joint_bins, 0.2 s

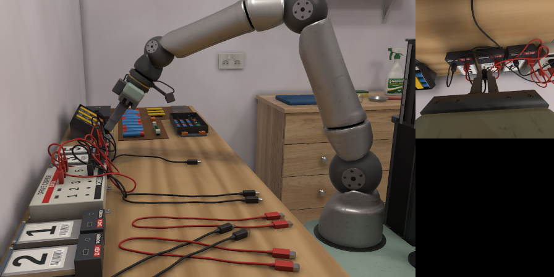R joints 32 15 5 96 24 39 -43, 598 -225 94, 58 1 -81, -1 100 0, 11. Torso joints 305. Camera 538 867 335, -17 -95 -25, -99 17 0

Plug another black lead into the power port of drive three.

142 131 143 141 162 103 93 0 128
